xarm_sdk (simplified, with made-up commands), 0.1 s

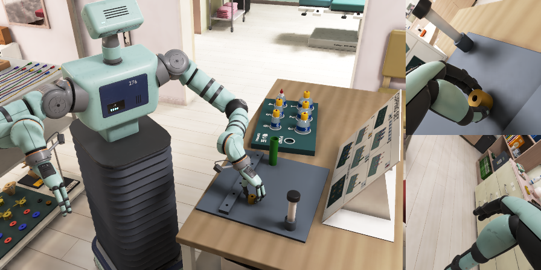R 428 -366 231, 0 0 -100, 100 0 0, 81, tips 13 -10 103, 18 89 104, 3 90 105. L 569 202 29, 0 0 -100, -95 -30 0, 21, tips 13 -23 104, 20 -56 105, 6 -56 105. Base. Camera 1306 -507 925, -69 48 -53, 59 81 -3
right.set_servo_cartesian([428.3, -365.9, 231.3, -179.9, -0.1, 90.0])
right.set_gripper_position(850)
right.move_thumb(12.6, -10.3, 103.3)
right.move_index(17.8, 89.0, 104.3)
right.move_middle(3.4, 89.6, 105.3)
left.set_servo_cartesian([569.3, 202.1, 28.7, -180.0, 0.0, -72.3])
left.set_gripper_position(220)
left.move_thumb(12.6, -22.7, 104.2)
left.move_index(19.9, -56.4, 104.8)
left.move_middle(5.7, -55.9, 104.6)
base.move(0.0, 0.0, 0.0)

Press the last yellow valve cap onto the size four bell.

right.set_servo_cartesian([428.4, -366.0, 231.2, -179.9, 0.0, 90.0])
left.set_gripper_position(65)
left.move_thumb(13.4, -34.5, 100.8)
left.move_index(18.9, -49.6, 103.1)
left.move_middle(5.5, -49.8, 102.3)
